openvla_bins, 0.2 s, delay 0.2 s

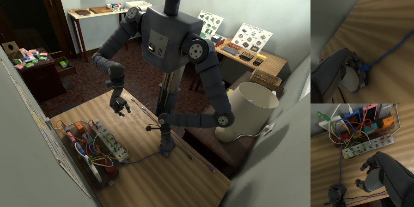R -157 48 776, 58 76 29, -81 47 36, 15, tips 15 26 124, 15 68 125, 6 43 74, -10 40 66, -21 39 60. L 51 301 918, -12 68 72, -34 -71 62, 5, tips 18 -32 106, 18 -61 107, 7 -44 70, -10 -40 61, -21 -39 56. Base. Camera 856, 12 -68 -72

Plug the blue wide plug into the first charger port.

128 128 128 128 128 128 40 128 128 128 128 128 128 128 128 128 128 128 128 128 128 128 126 113 113 126 124 134 0 128 128 128 128 128 128 128 128 127 128 127 127 128 127 127 128 128 128
